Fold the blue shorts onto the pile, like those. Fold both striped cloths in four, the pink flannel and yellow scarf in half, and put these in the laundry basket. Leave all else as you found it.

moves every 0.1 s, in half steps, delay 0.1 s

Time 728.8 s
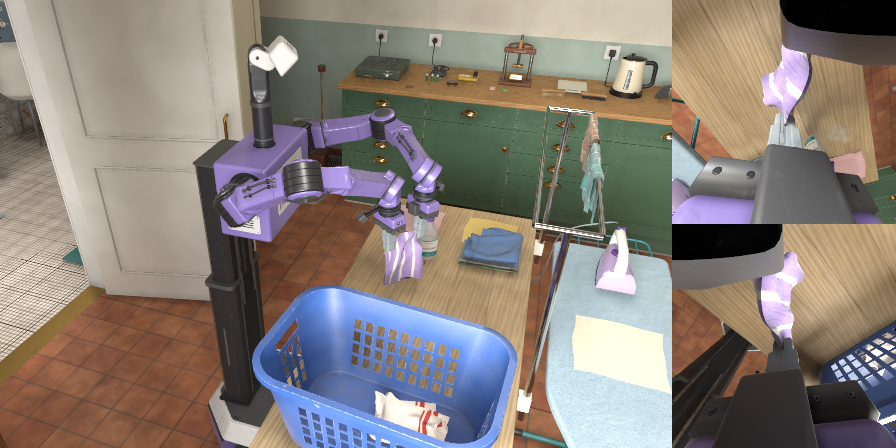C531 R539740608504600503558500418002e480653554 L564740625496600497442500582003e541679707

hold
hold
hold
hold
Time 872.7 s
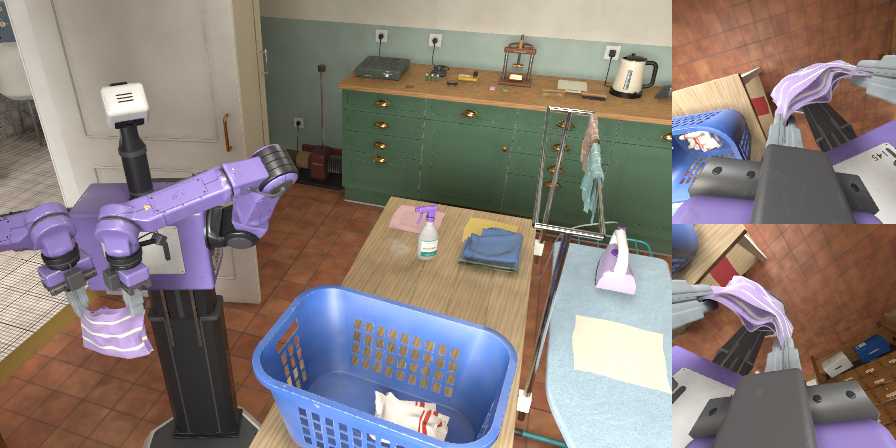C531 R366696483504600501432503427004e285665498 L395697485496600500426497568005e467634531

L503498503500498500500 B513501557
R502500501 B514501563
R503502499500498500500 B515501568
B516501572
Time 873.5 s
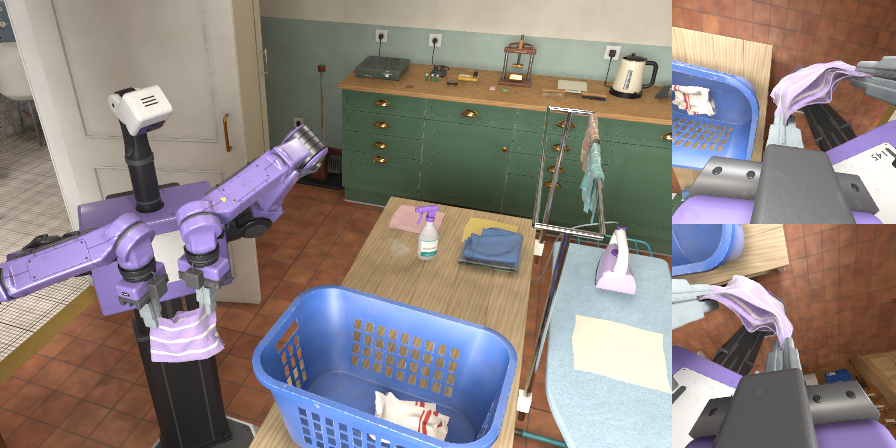C531 R411696476503600502469503405004e331665455 L436697488496600498405497531005e482634560

B518502582
B519502581
B518502580
B518502578
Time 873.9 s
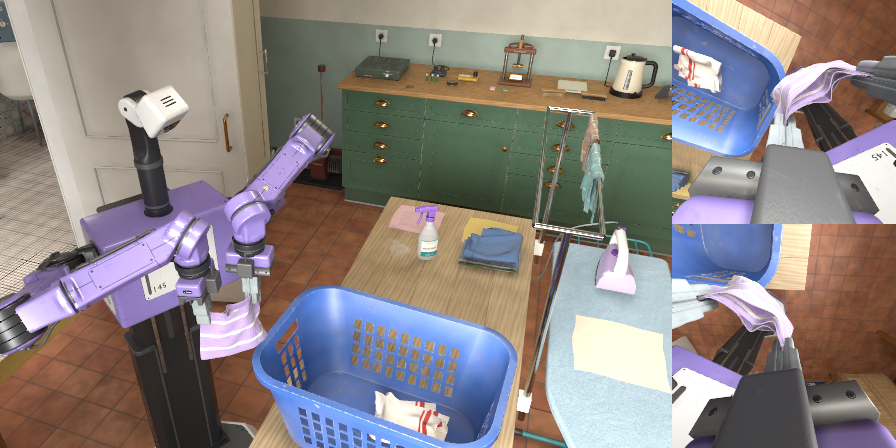C531 R437696479503600503494503400004e364665439 L458697498497600497400497506005e485634579

B517502575
B516502571
B515502567
B514501562
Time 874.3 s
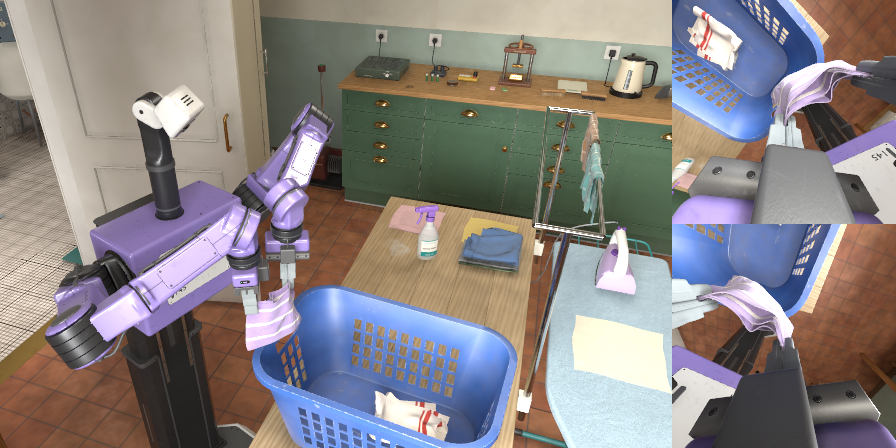C531 R456696487502600503513503401004e389665434 L473697510497600497401497486005e484634593

B512501556
B511501551
R498498499 B509501545
L498498499 B508501537
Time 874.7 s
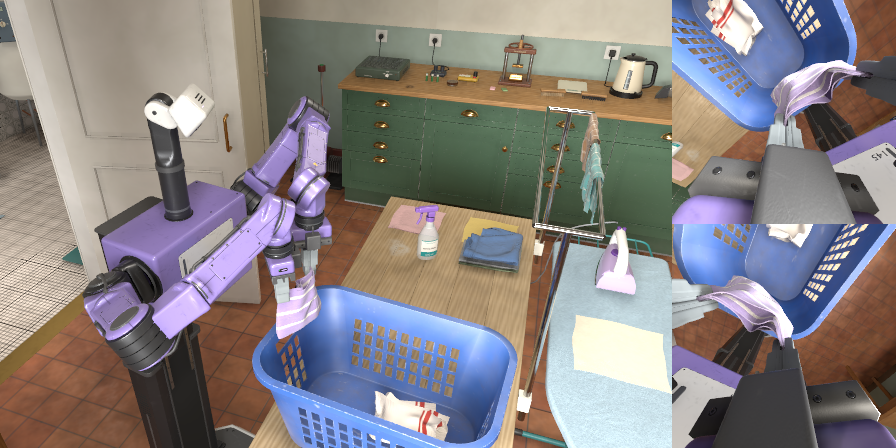C531 R472696497501600504531503405004e420665433 L485697523498600496405497469005e480634608

B506501529
R496500498 B504501521
B502501513
L497500497
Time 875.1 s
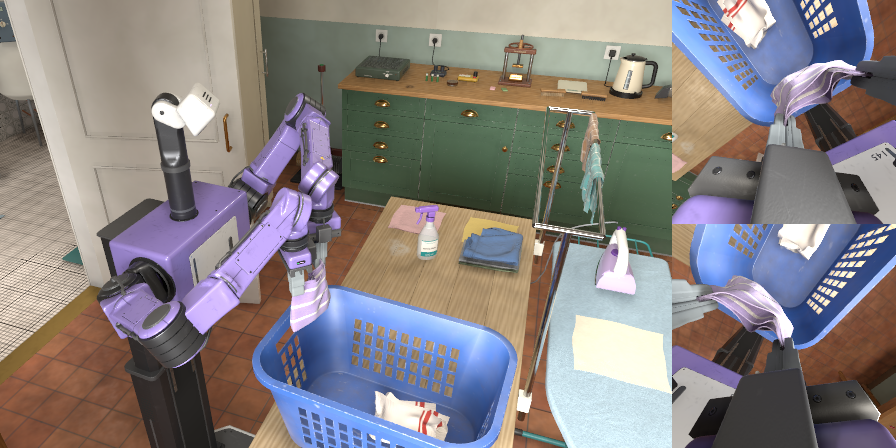C531 R478696501501600504537503407004e429665434 L489697528498600496407497463005e478634612

hold
hold
hold
R500500500
Re503506499
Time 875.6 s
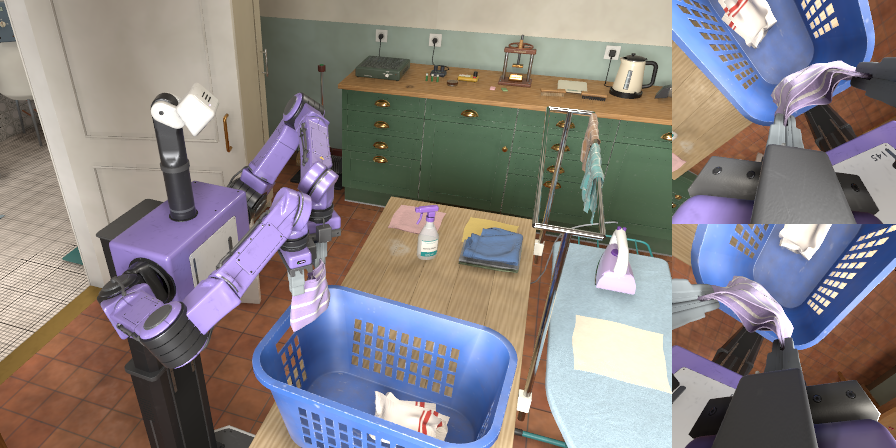C531 R477696501501600504537503407004e429665434 L489697527498600496407497463005e478633612

hold
hold
B500500500
hold
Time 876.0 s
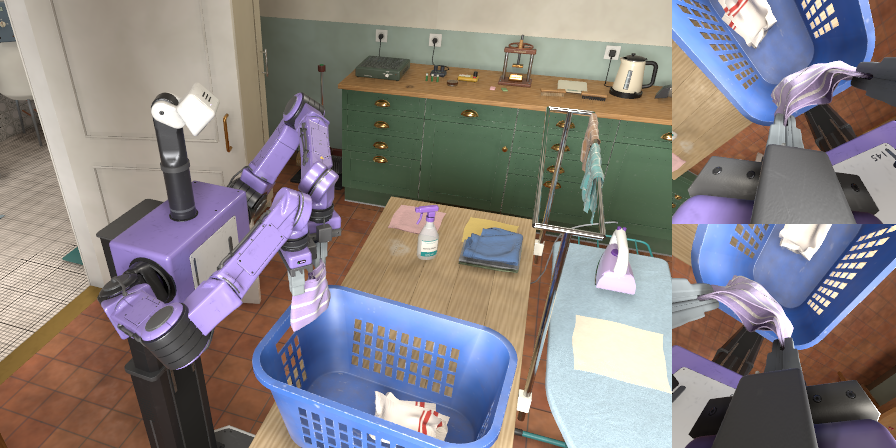C531 R477696501501600504537503407004e430666434 L489697527498600496407497462005e478633612

R505512498 L504512500
R512532497501500503500 L514532498501500503500
R520554494502502505500 L522552495503502503500
R527566490502502505500e514546493 L530566492504502506500
R530578487502502505500e518558495 L533576491504502506500
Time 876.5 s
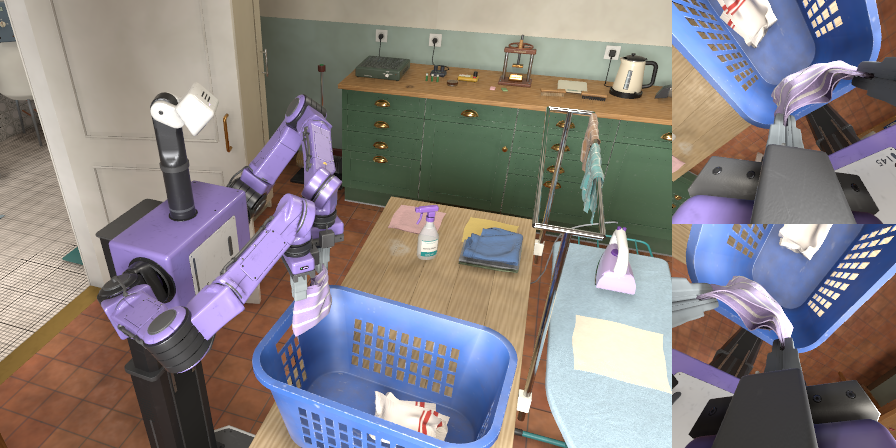C531 R480703501499600504537504407004e432671434 L491703527496600497407496463005e482636610

R530588487504502506500e516564494 L535586490504502506500
R532598488505504509500e518568499 L533596491504502506500
R530604487506502511500e515570500 L533604491504502511500
R530606487505500513500e515572505 L532604488505500513500
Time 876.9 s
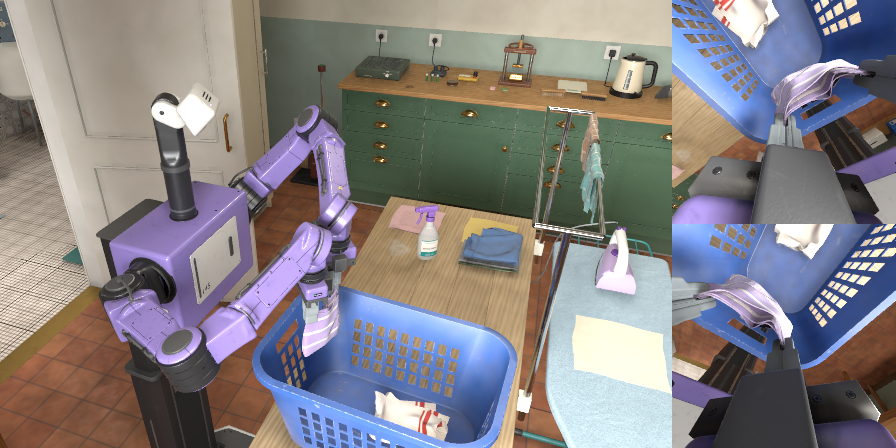C531 R486720499494600507534509406004e435684433 L497720525491600501407492464005e490643604

R528602487507500514500e515566507 L532602488507500514500
R526596488507500514500e509564509 L527594490505500513500
R520584490506500511500e508556510 L521586492506500511500
R515574491505500509500e505546509 L516574494504500511500
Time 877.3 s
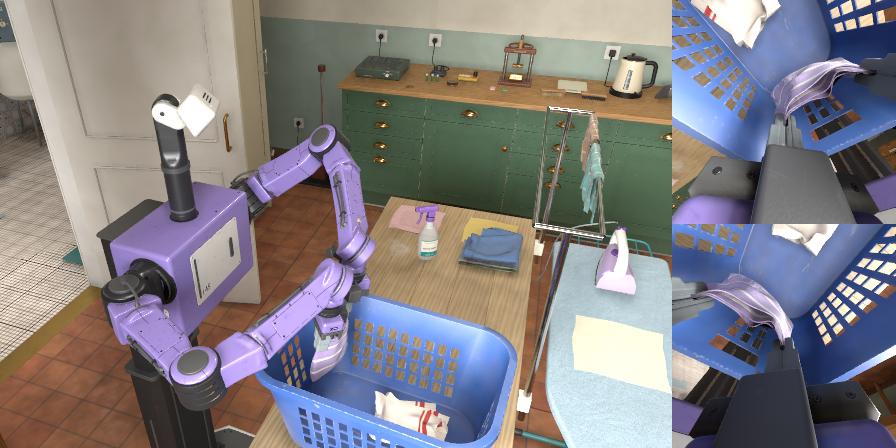C531 R491739496484598511533516407004e437696435 L503738523482598505408485465005e497653596

R512566492503500508500e503540508 L511566494503500508500
R509546495504500506500 L509546495502498505500
L503524497501498503500
R501506498
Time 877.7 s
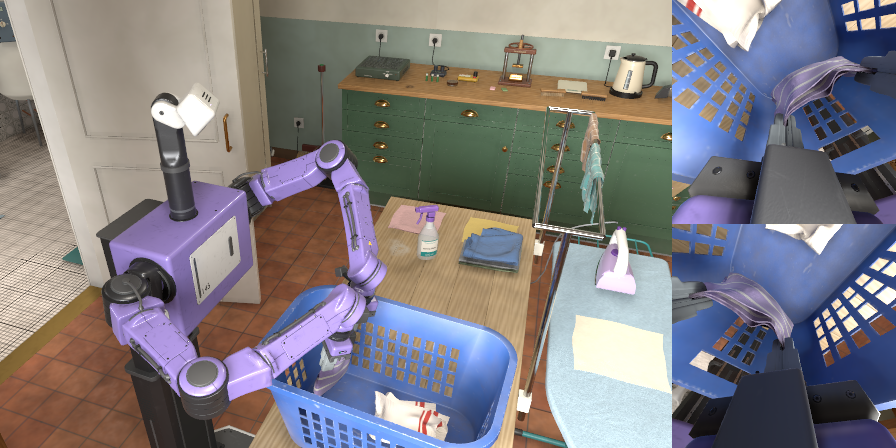C531 R493749495480597513533519407004e438701436 L505749522477597507409481464005e500659592

R498498499
hold
hold
hold
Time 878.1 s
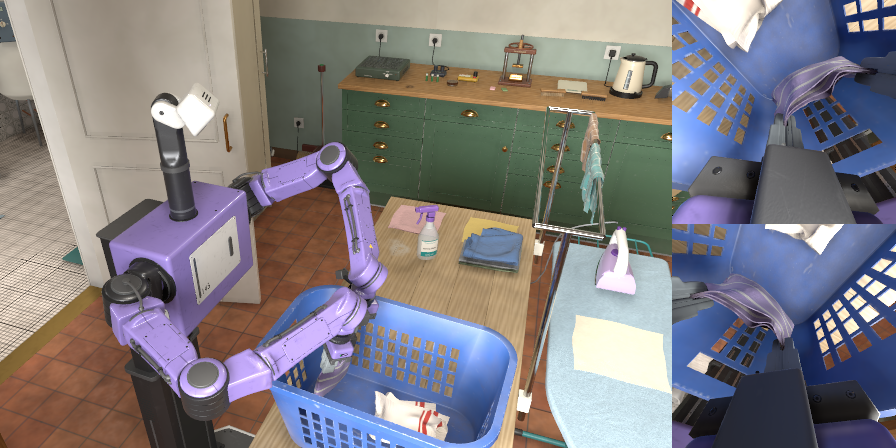C531 R493750495480597514533520408004e438701436 L505750522477597507409481464005e500660592

L502500501
L503500499
hold
hold
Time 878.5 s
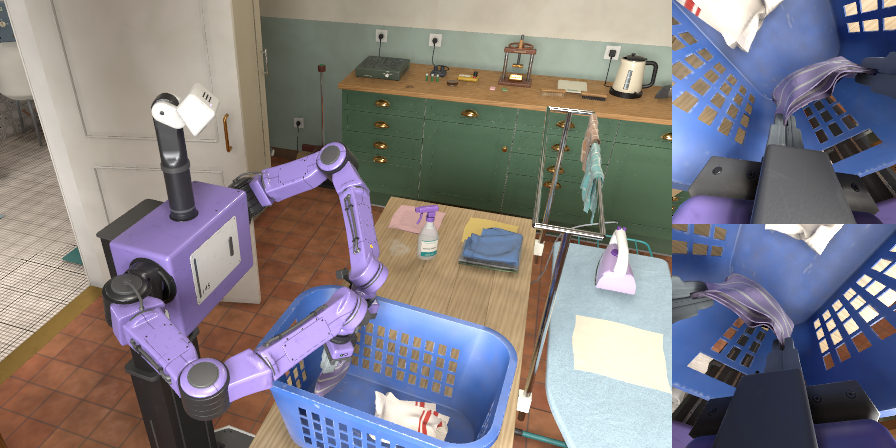C531 R493750495480597514533520408004e438701436 L506750522477597507409481464005e500660592

hold
Re501484498
Re503454497
Re505428498
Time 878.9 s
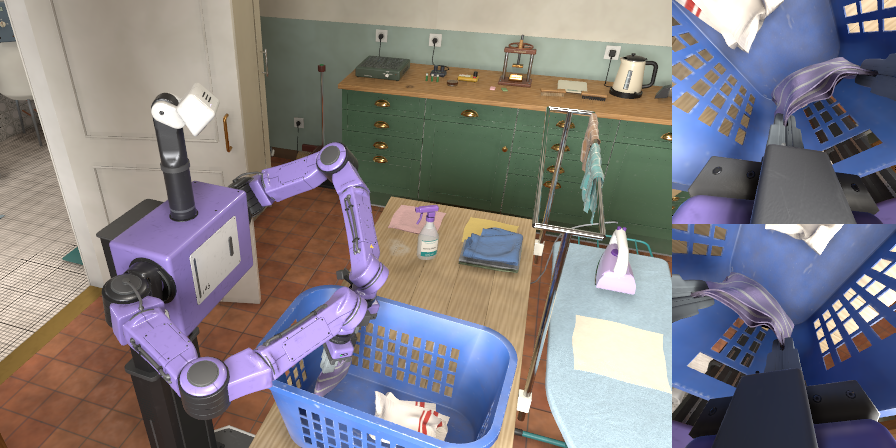C531 R493750495480597513533520408004e438698436 L506750522477597507409481464005e500660591

Re504412502
Re505412509
Re504414515
R500498500e503416521
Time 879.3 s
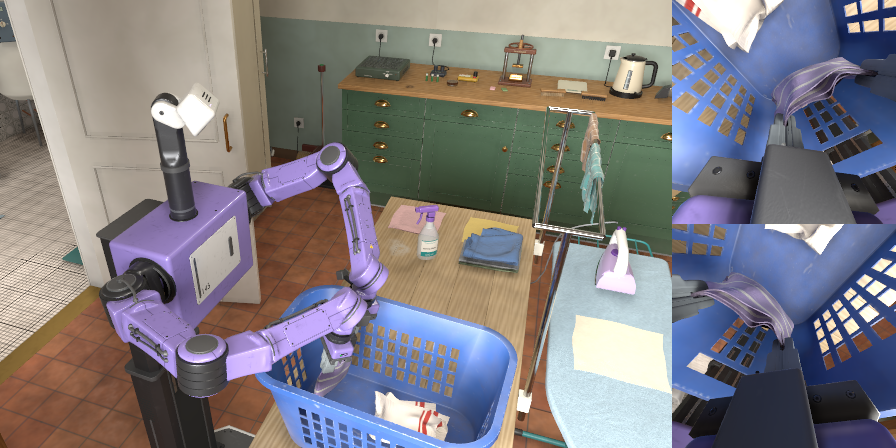C531 R493750495480597513533520408004e439686436 L506750522477597507409481464005e500660591

Re505416531
Re505418537
Re503422541
hold
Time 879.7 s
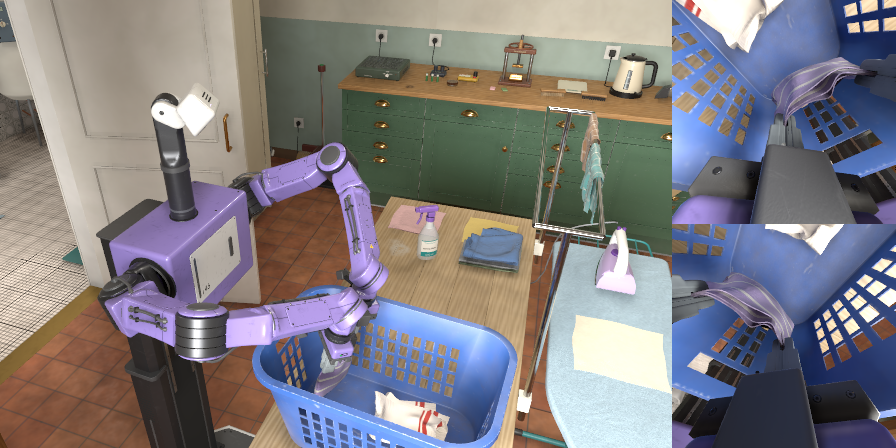C531 R493750495480597514533520408004e440666443 L506750522477597507409481464005e500660591

hold
hold
hold
hold
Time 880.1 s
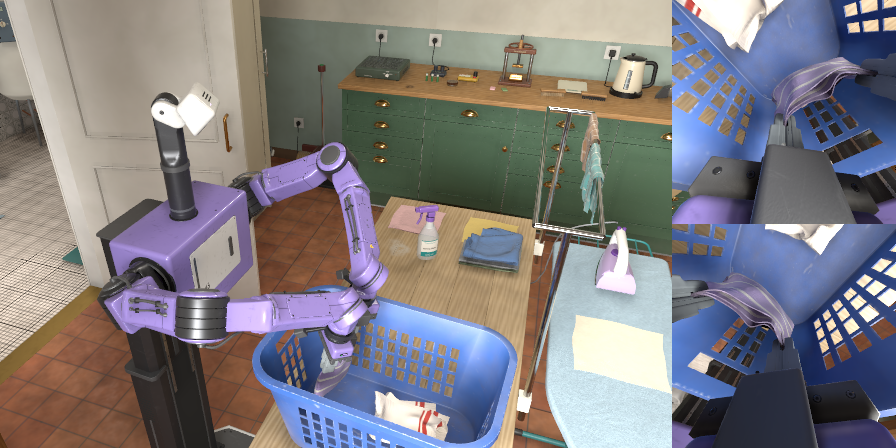C531 R493750495480597514532520408004e440664445 L506750522477597507409481464005e500660591

R500500500
Le495494496
Re500494504 Le481472478
Le466450460
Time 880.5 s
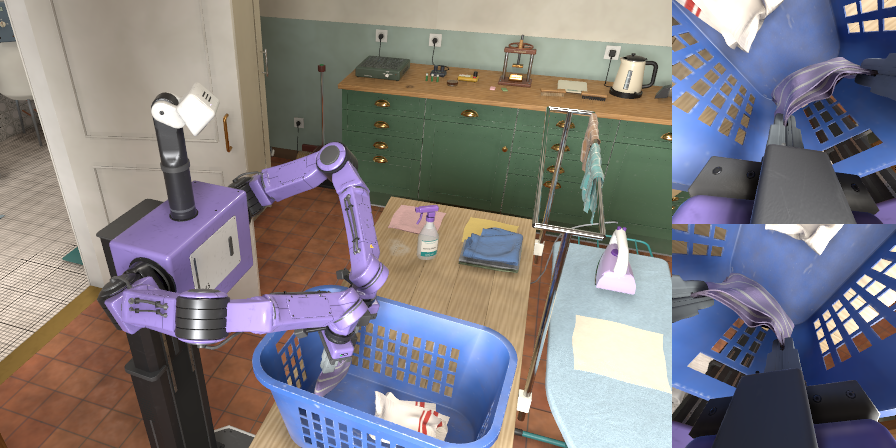C531 R493750495480597514532520407004e440664445 L506750522477597507409481464005e499658590

Le452440447
L500498500500500500500e445444442
Le442452440
Le441460437
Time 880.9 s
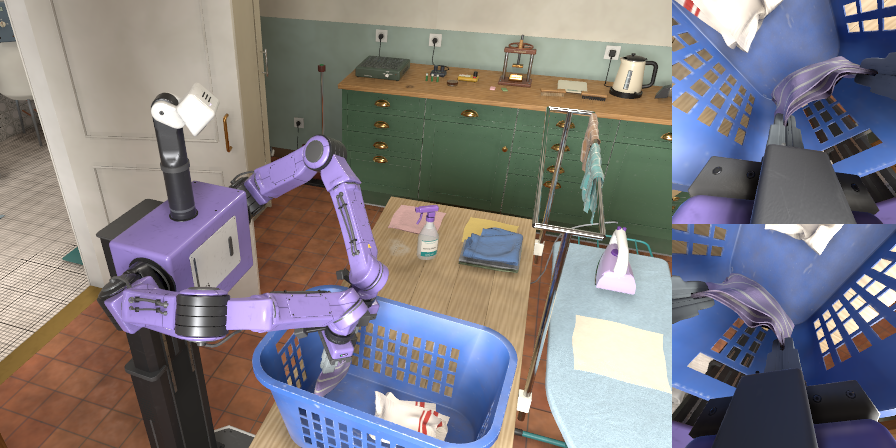C531 R493750495480597514532520408004e440663445 L506750522477597507409481464005e490648580

Le451472449
hold
hold
hold
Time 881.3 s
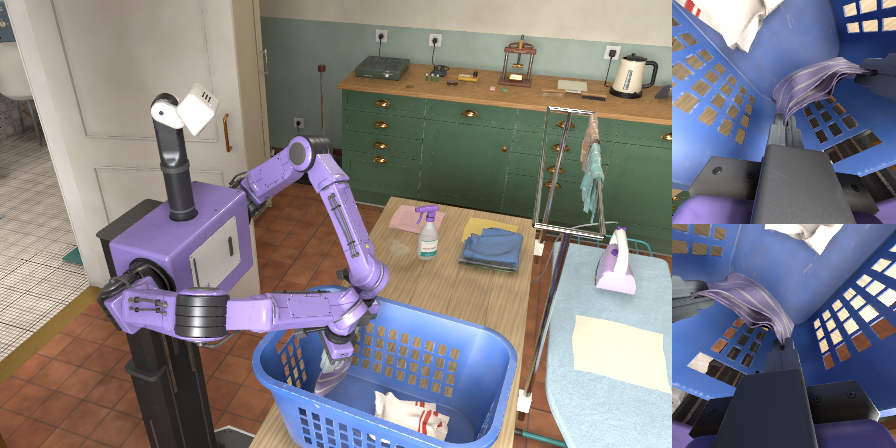C531 R493750495480597514533520408004e440663445 L506750522477597507409481464005e483644573

hold
hold
hold
Re502472521
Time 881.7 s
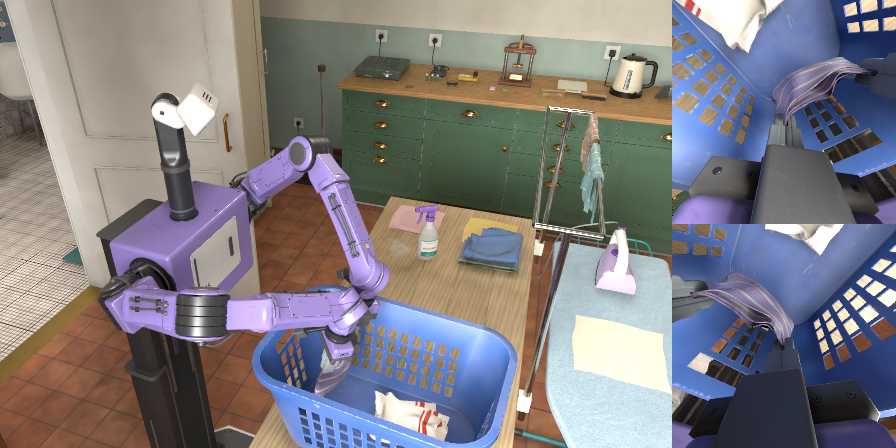C531 R493750495480597514533520408004e440663445 L506750522477597507409481464005e483644573

Re502444547
R499498502e504430568
Re502434576
Re504440583
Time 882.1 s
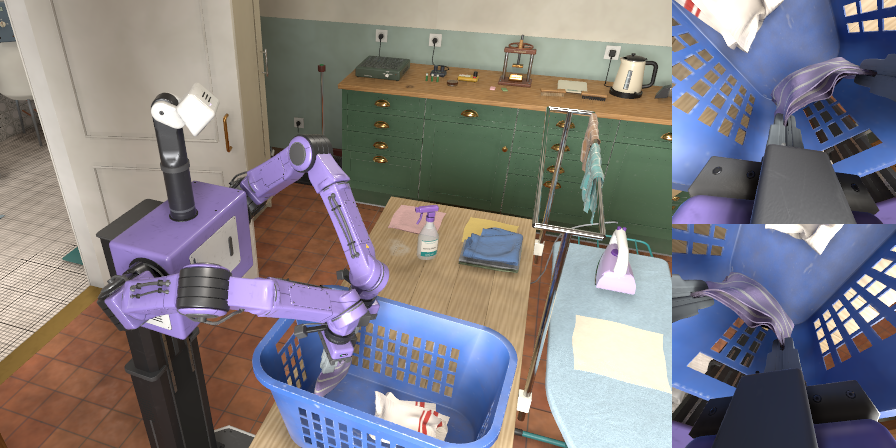C531 R493750495479597514533520408004e440653456 L506750522477597507409481464005e483644573

Re503448589
Re501456593
R501500498e502468591
Re502480567
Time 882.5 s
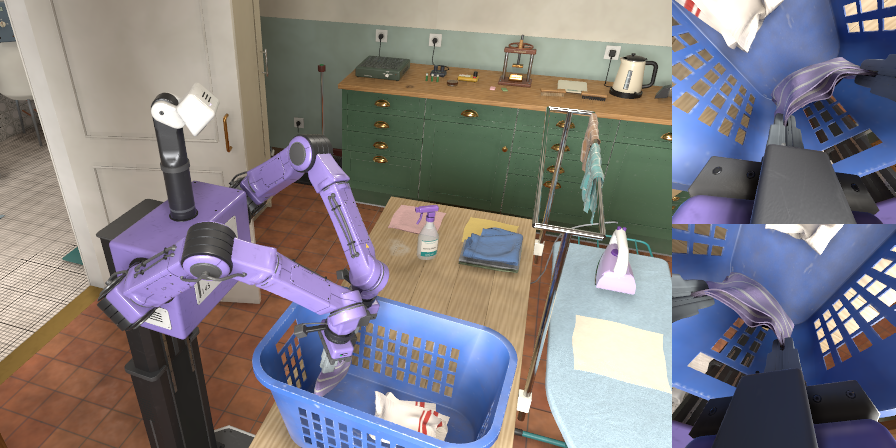C531 R493750495480597514532520408004e441644473 L506750522477597507409481464005e483644573

hold
hold
hold
hold
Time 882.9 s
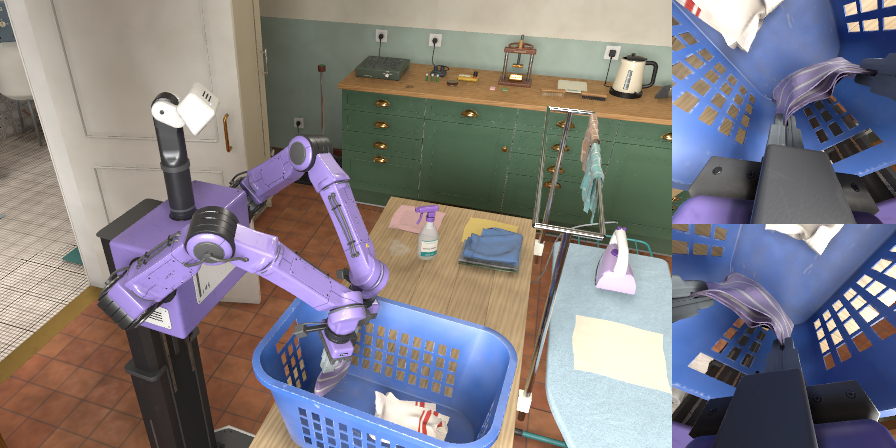C531 R493750495480597513533520407004e441643477 L506750522477597507409481464005e483644573

hold
R489510506501500503500 L490510507501500503500
R480522510502500505500 L480522510504500506500
R473532512503500508500 L472532513505500509500
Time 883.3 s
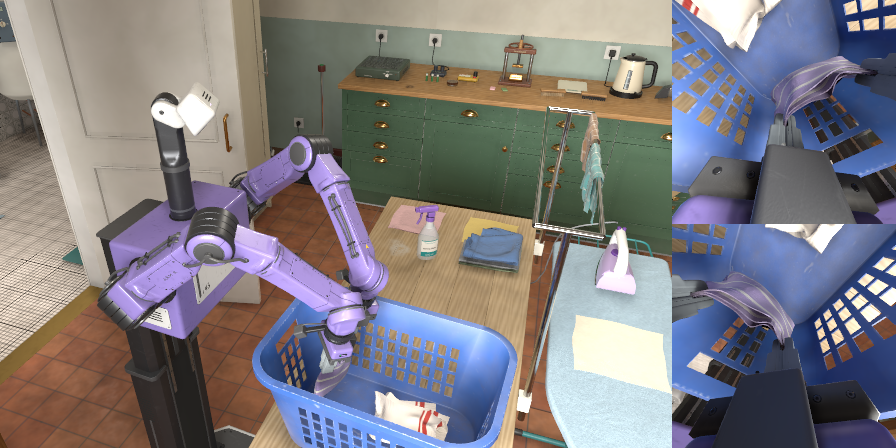C531 R491752496478597514532521408004e441643477 L504752523475597508409480464005e484645573

R473536512504500511500 L473536512504498511500
R473540510506500511500 L475538511504498511500
R478542510506500511500 L478542510504500511500
R483548508506500511500 L483548508506500511500
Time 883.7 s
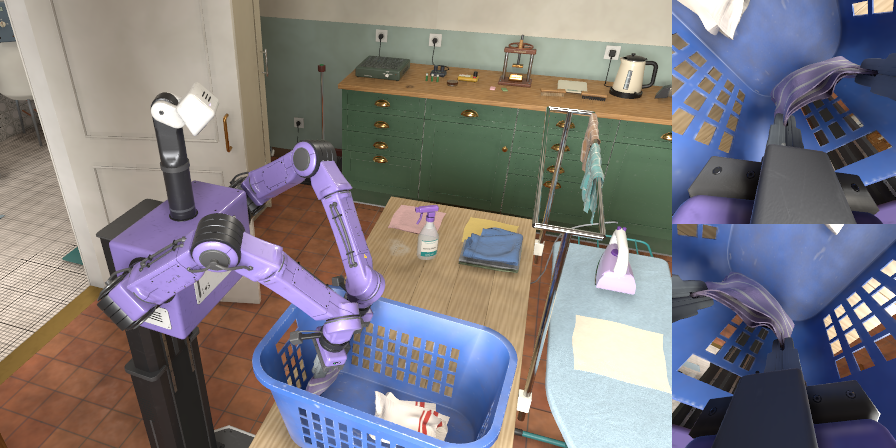C531 R487759498472594517530526408004e444647476 L499759525469595510411475463005e486649572

R489552506506500511500 L489552506506500511500
R495556502504500511500 L497556503504500511500
R501558498505500509500 L503558499505500509500
R506560496503500508500 L508560497505500509500
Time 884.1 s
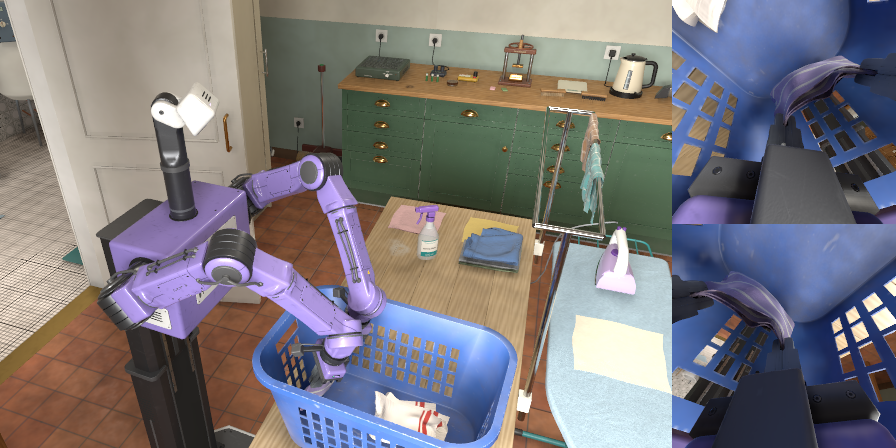C531 R485769498465592520529530409004e450656475 L498769525463592514412470462005e491658568

R511556494503500508500 L511556496503498508500
R516550494502500505500 L514550493502498505500
R519542491 L519542493501500503500
R523534489 L525534489
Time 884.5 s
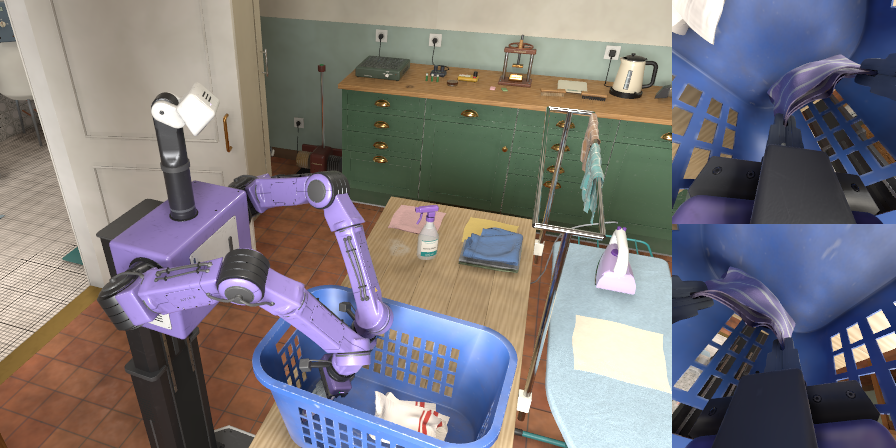C531 R488779497461590521527533410004e455667474 L501779524459590515414467462005e494668565

R528528487 L528528487
R531524486 L531524486
R531522486 L531520486
R522514490 L522514490
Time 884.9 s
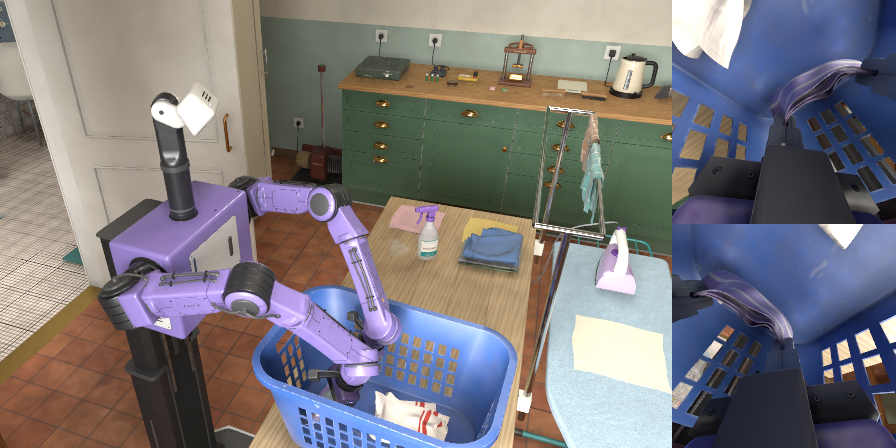C531 R493783495462590521527533410004e456673474 L506784522459590515414467462005e495674563

hold
hold
hold
hold
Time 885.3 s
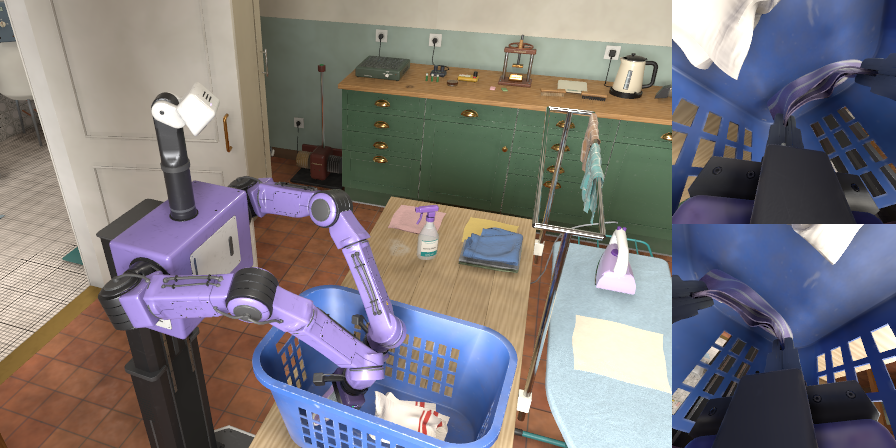C531 R495785494462590521527533410004e457676474 L508785521459590515414467462005e496678563

R500500500502500501500
R505504498 L505504498
R512510492501500498500 L513510495499500497500
R521518488497500497500 L522518490497500497500
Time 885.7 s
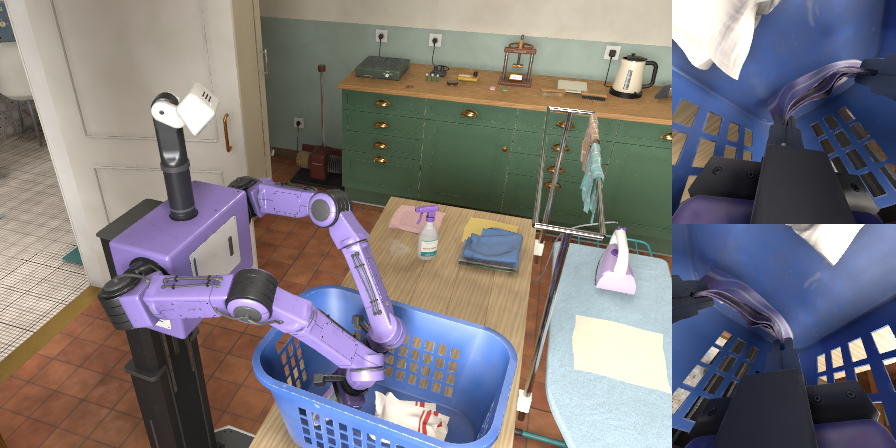C531 R496786494462590522527533410004e457677474 L508786521459590515414467462005e496679562

R531526486496500494500 L531524486496498494500
R535534485495500491500 L536532484497498492500
R539540483494500489500 L541540483494500489500
R539542483493500486500 L539544483493500486500
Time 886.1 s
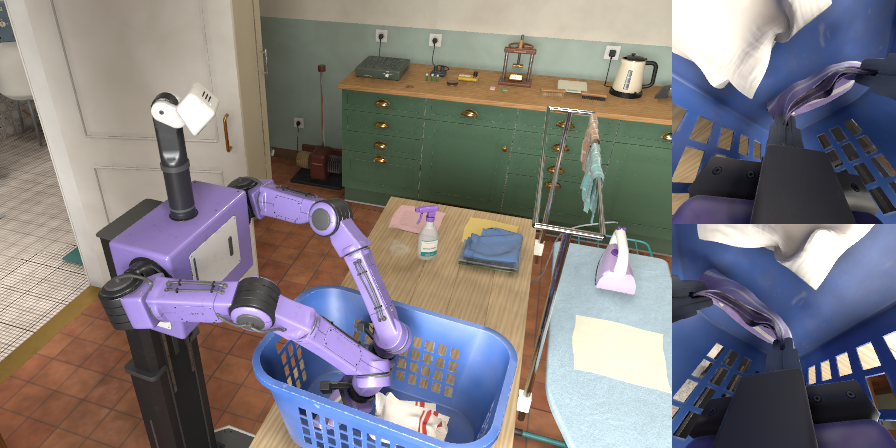C531 R502791491466592519529529409004e459684475 L515791518463592513412470462005e496686561

R536542484492500483500 L534542483492500483500
R531540486493500481500 L531538486492500483500
R523534489493500481500 L525534489492500483500
R515524491495500487500 L517524492493500486500
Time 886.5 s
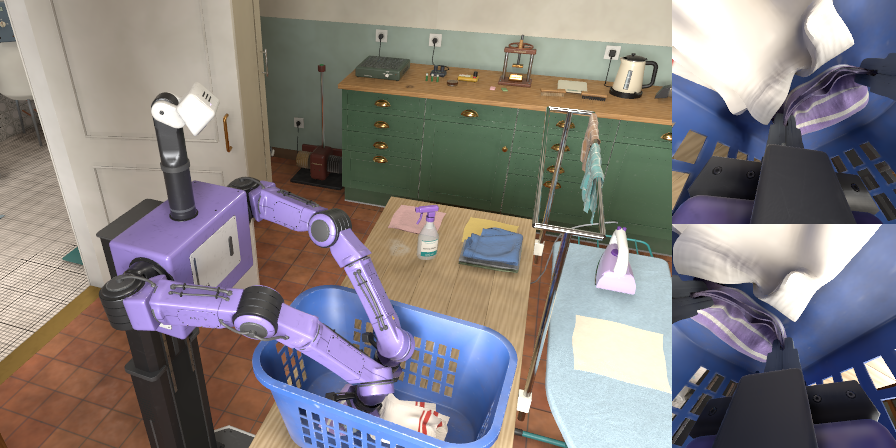C531 R508799488476596515532522408004e459689476 L521799515473596508409478464005e495691559

L508514497
R503506497497500497500
hold
hold
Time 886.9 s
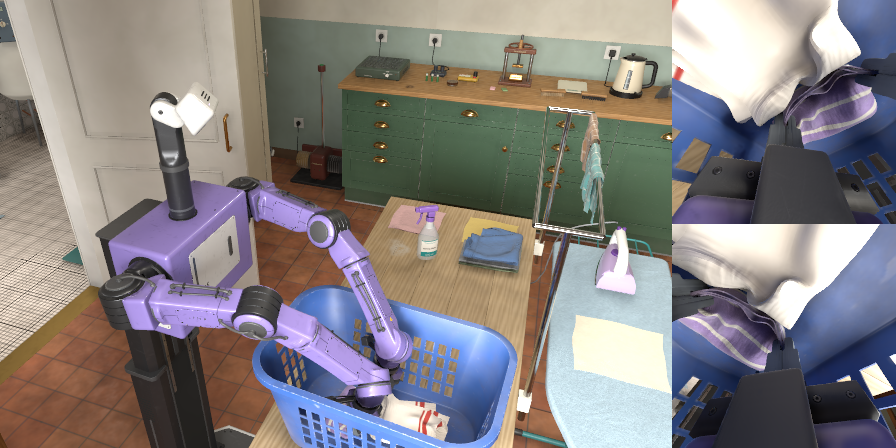C531 R509800488480597514532520407004e459689476 L522800514476597507409480464005e495691559

hold
R500504500500500500510 L500504500500500500510
R500504500500500500504 L500504500501500498504
R500504500500500500503 L500502500500500500497
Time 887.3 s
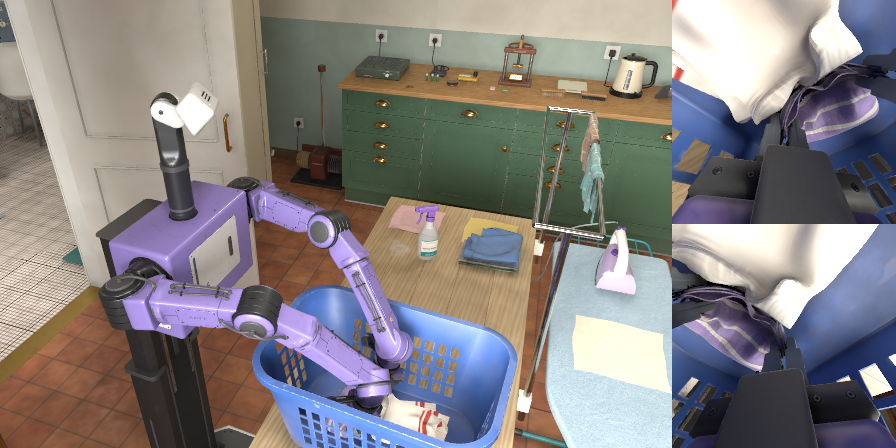C531 R509800487480597514532520408012e459689476 L522801515477597507409480464013e495691559

hold
L500498500500500500500
hold
R500500500500500500507 L500500500500500500509
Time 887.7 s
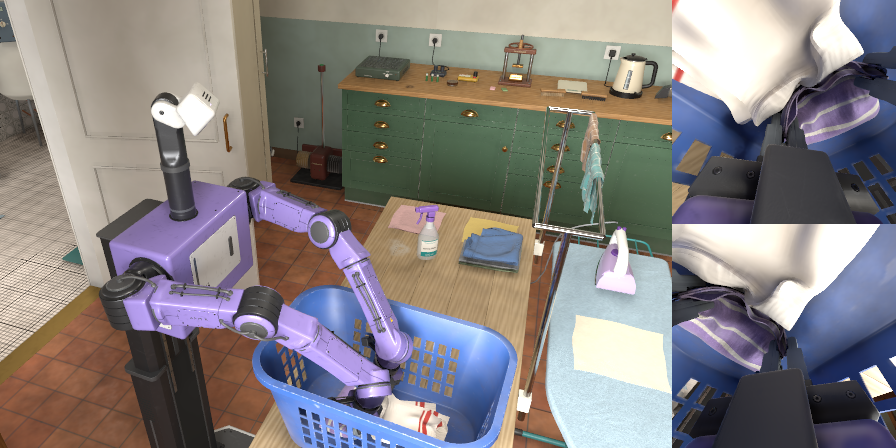C531 R509800487480597514532520408013e459689476 L522800514477597507409481464012e495691559

R500500500
hold
hold
R505496498500500500503 L503496497500500500503
R514490493 L514490493
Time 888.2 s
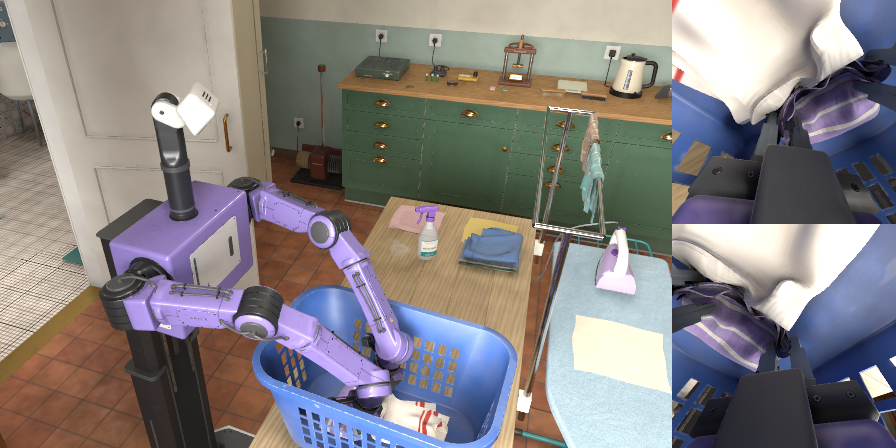C531 R509800487480597514532520408023e459690476 L522800514476597507409480464024e495691559

R523478489498500499500 L523478489499500497500
R528464487496500494500 L528464487497500492500
R525448489494504489504 L525448489494496489504
R515434496494512484500 L514432493493488486500
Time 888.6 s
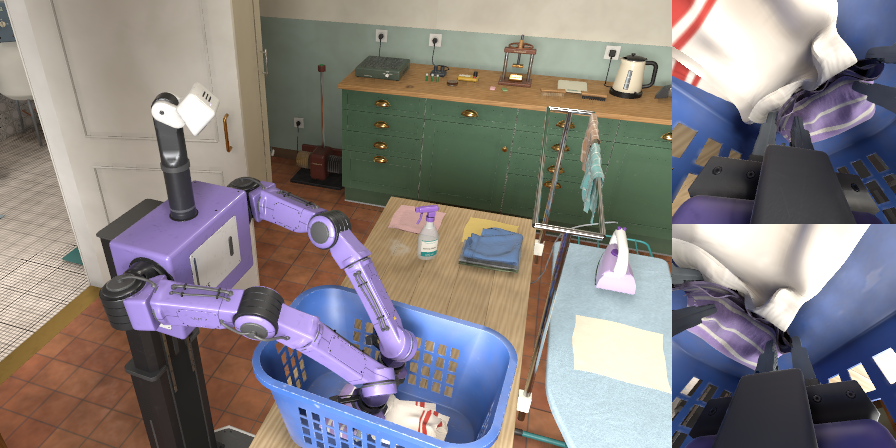C531 R514796485482598512533518407027e459686476 L526796512479598506408483464028e495688559

R504418500494520484503 L503418497491480485500
R498408504494526484500 L495408497491474485500
R493406506495528487500 L491408500492472488504
R491412505496528489500 L492410503493472490500
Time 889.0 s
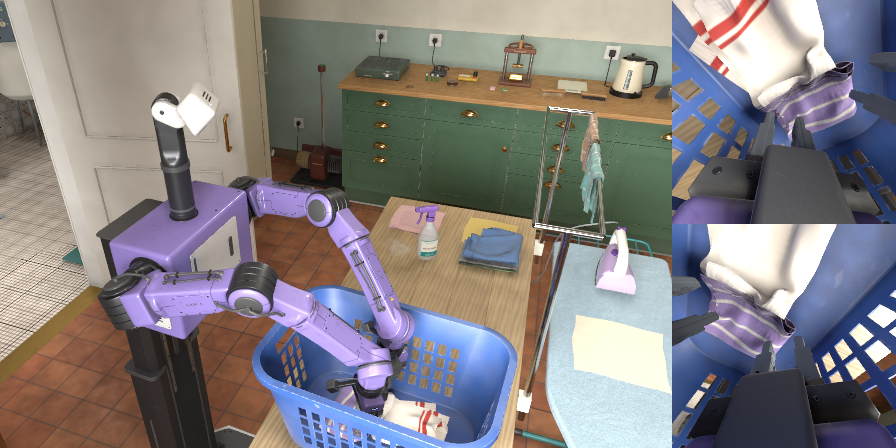C531 R515781485494599510522511403030e455667478 L527781512489599498412489453032e492668562

R489418504497526492503 L493416506496472494500
R490422502498526495500 L492422507498474495500
R488426501500524496500 L491428509497476497500
R487430499500522496500 L491430511497478497500
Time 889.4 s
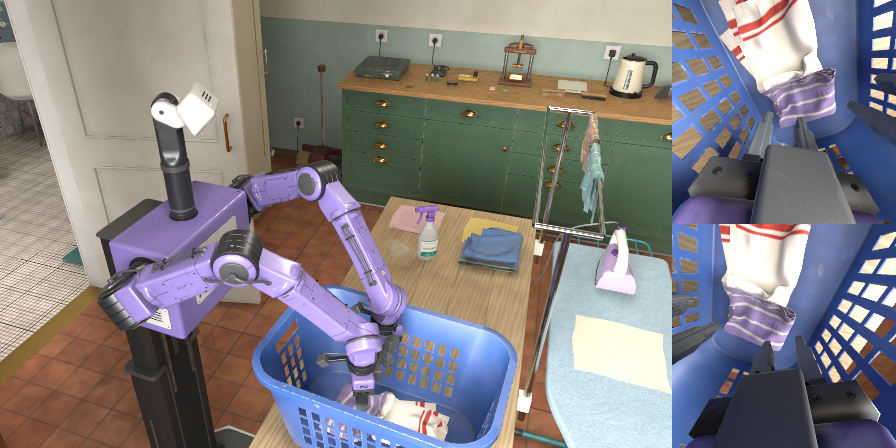C531 R513765486501600508505508400033e449653480 L526765513494600494421492439032e486654565

R487446499499518497500 L491446509497484497503
R494470499 L494470504
L499490502500496500500
L503500499
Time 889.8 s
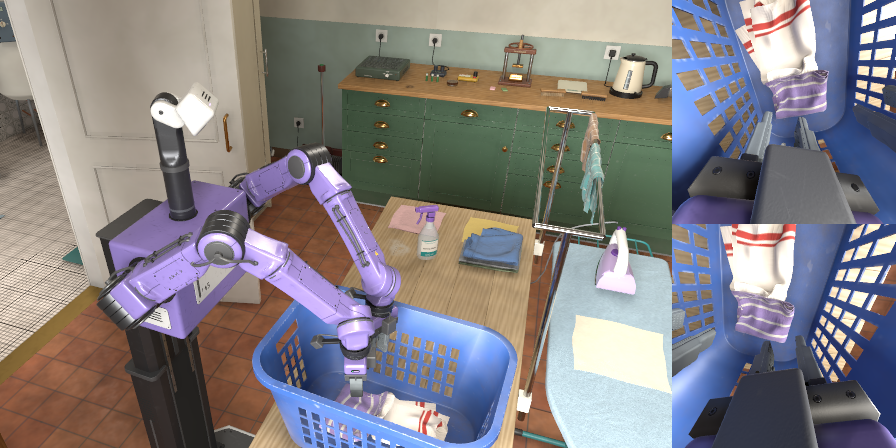C531 R511756486504600508495508400033e445647482 L524756514497600492427492432035e483648567

hold
R500500500
hold
R497498501
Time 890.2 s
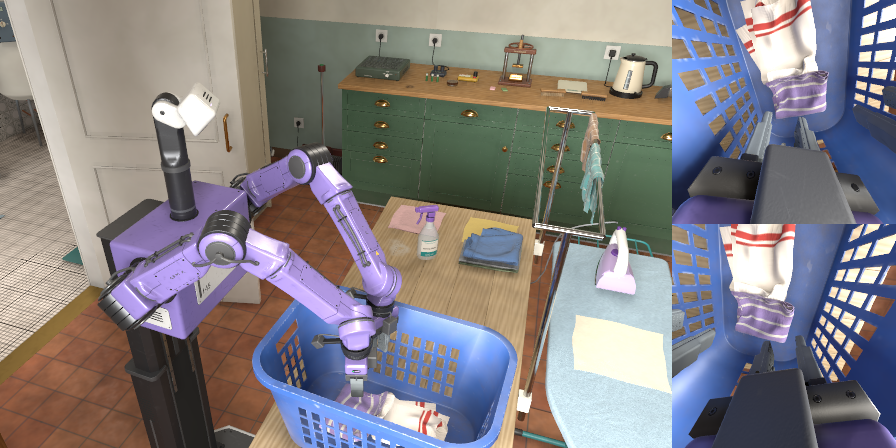C531 R511756486503600508495508400033e445647482 L524756514497600492428492431035e483648567

hold
hold
hold
R494480499 L506502496499494497503
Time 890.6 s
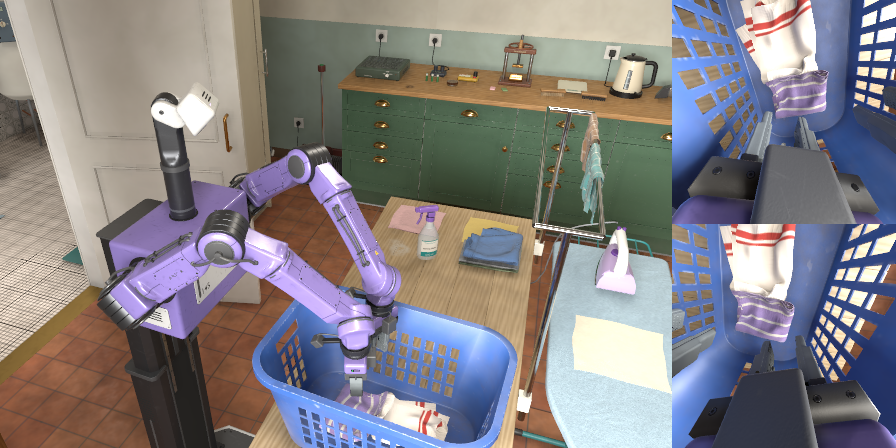C531 R511756486503600508495508400033e445647482 L524756514497600492428492431035e483648567

R486462498501498503500 L512502492498488495504
R480446495 L517506486498482495500
R475442493503498503500 L521512483499482493504
R467436491 L527520479498480490500
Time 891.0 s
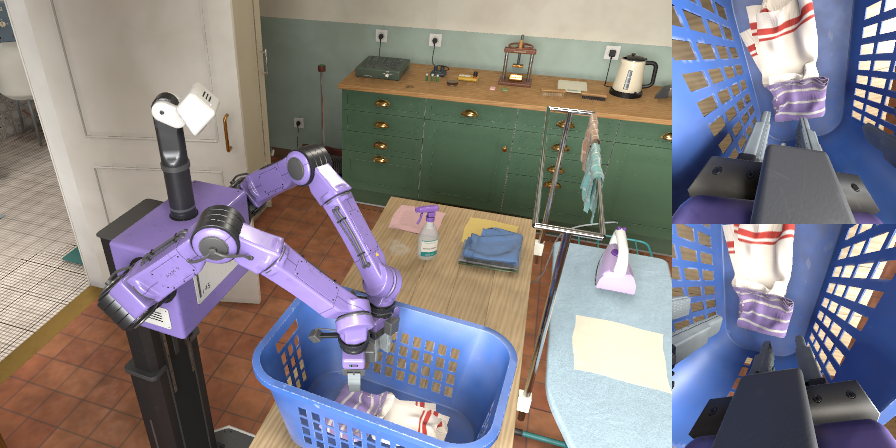C531 R509751485502600508496508400033e442643481 L526757513500600491432493427039e482649565

R459428488500500504500 L533528476496480485504
R444420483500504504500 L542542471493480481500e505536474
R431412482499506502500 L546558466492482479504e514552474
R421410479500506500500 L553570461491482476500e521566472
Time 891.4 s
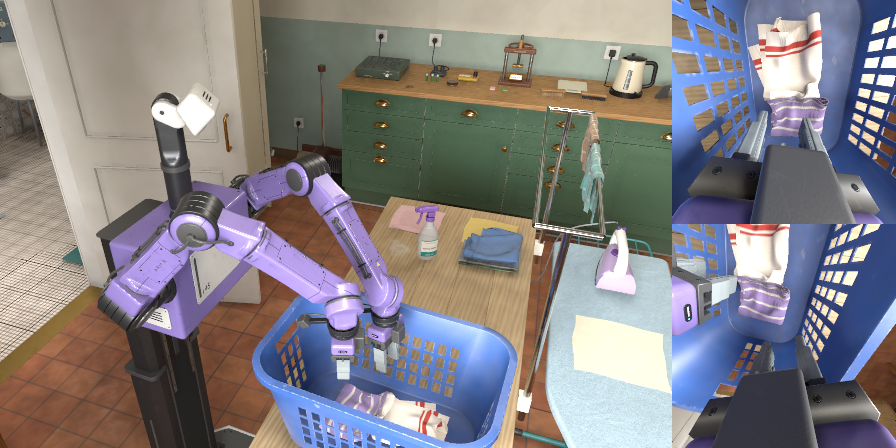C531 R500735483501600509495509401033e428632480 L534763507511599489443497418051e483656559

R419410476499506502500 L556578460490482473500e521576470
R420416474499508502500 L557582458489484475500e521586474
R422422473498510504500e402466488 L556584455490488478504e521598479
R429432476497510503500e404486423 L553580461490490480500e517600482
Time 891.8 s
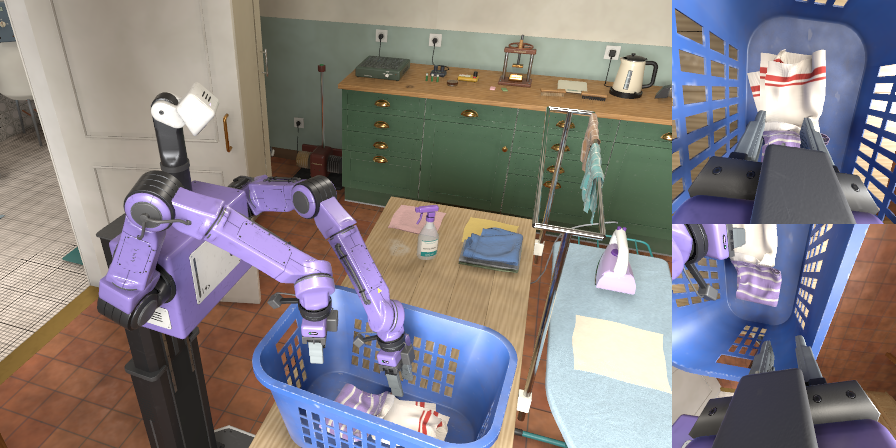C531 R485719478502600508490508401033e409622479 L544778500526595486452500412055e488673554

R439440479497510503500e412512367 L549576465490490480500e509598484
R454454481497508501500e433528368 L536566475490492482500e503584488
R468468483497508501500e456530405 L524556480493494486500e501570494
R477480492e476522443 L518546490e502556501
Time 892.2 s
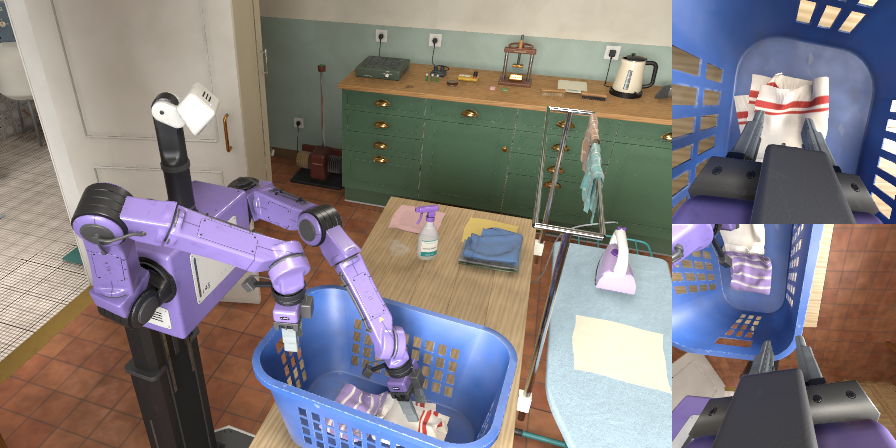C531 R475709475502600506485507401033e397624462 L551790494537591483457500410055e489686552

R487486500e484516464 L513540500e504548506
R489490504e489512477 L510532502497500497500e504540506
R493492501e492510483 L506526501
R494494499e496508485 L503520497
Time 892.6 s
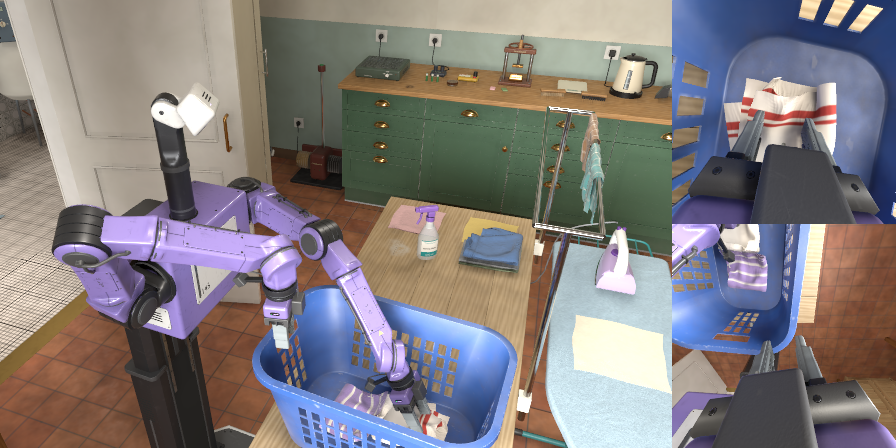C531 R472706474501600505483506402033e392628452 L554799493541589481458500409055e490697553

R495498497e498508486 L502516496
Re501506489
L502504501
hold
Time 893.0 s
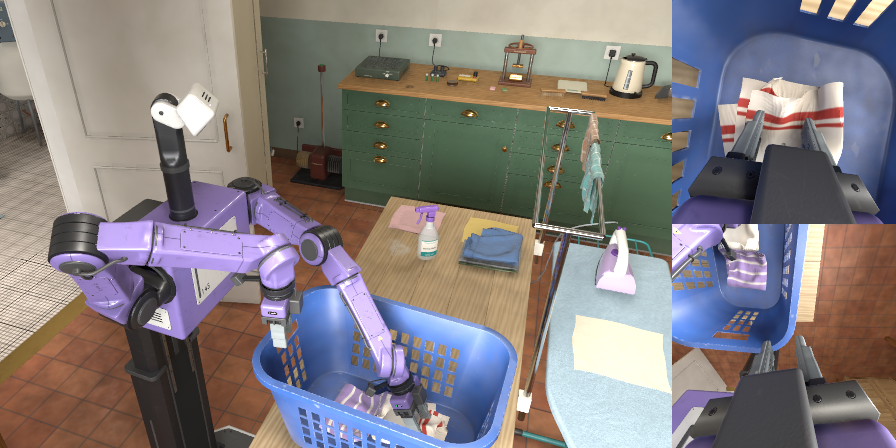C531 R471705474501600506483506402033e392629450 L555801493541589481458500409055e489700553

hold
hold
hold
R500498500
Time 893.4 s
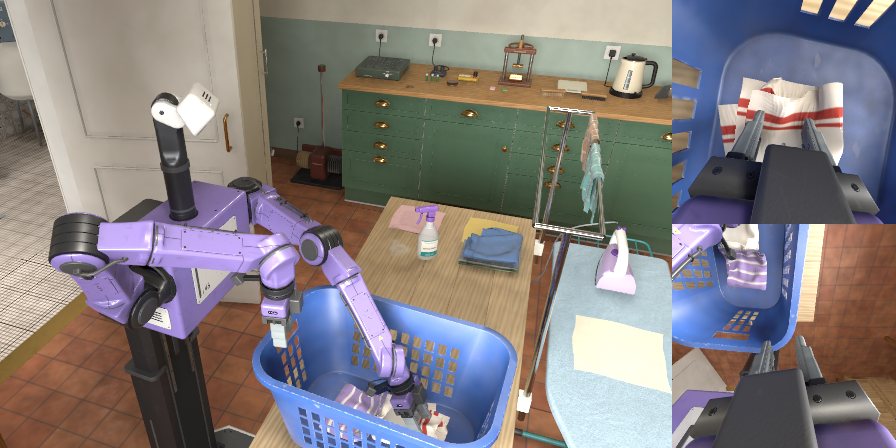C531 R471705474501600506483506402033e392629450 L555801493541589481458500409055e489700553

hold
L499502502
R500500500
hold
